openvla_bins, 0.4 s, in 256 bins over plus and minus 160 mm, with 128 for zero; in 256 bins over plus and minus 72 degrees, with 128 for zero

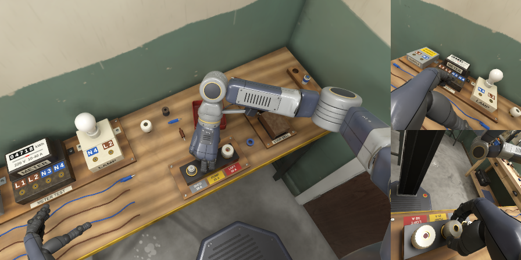R 44 83 812, 3 43 90, -21 89 -41, 31, tips 15 25 124, 24 70 125, 6 71 125, -9 40 59, -21 40 53. L -318 216 662, 29 -45 84, 94 29 -17, 96, tips 15 12 123, 21 -106 124, 4 -106 125, -13 -107 122, -28 -104 102. Base. Camera 854, -2 -43 -90

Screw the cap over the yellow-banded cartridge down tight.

128 129 128 130 164 204 42 128 128 128 128 128 128 128 128 128 127 129 128 128 129 126 128 128 128 128 128 128 255 128 128 128 128 128 128 128 128 128 128 128 128 128 128 128 128 128 128
